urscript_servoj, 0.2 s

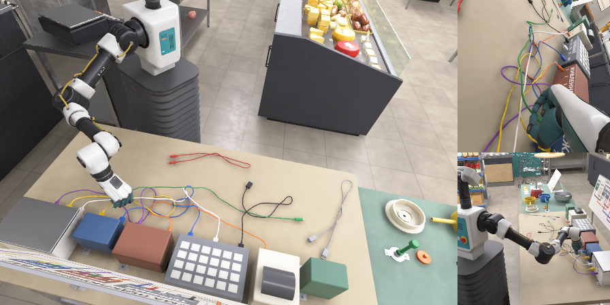R joints 5 63 90 63 -64 -28, 430 -569 50, -10 -28 -96, 90 38 -21, 0, tips 17 37 106, 19 54 108, 7 44 67, -10 42 60, -21 40 55. Torso joints 328. Base. Camera 1011 -686 910, -40 52 -75, 75 66 7
servoj([0.0809, 1.0972, 1.5756, 1.0977, -1.1251, -0.4874])
rq_move(255)
set_thumb([0.017, 0.037, 0.106])
set_index([0.019, 0.054, 0.108])
set_middle([0.007, 0.044, 0.067])
set_ring([-0.010, 0.042, 0.060])
set_little([-0.021, 0.040, 0.055])
set_torso([0.328])
set_base([0.000, 0.000, 0.0000])

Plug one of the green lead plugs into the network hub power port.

servoj([0.2242, 0.9957, 1.4190, 1.0518, -1.2234, -0.7426])
set_thumb([0.018, 0.041, 0.104])
set_index([0.020, 0.050, 0.106])
set_middle([0.007, 0.044, 0.066])
set_ring([-0.011, 0.042, 0.058])
set_little([-0.021, 0.041, 0.054])
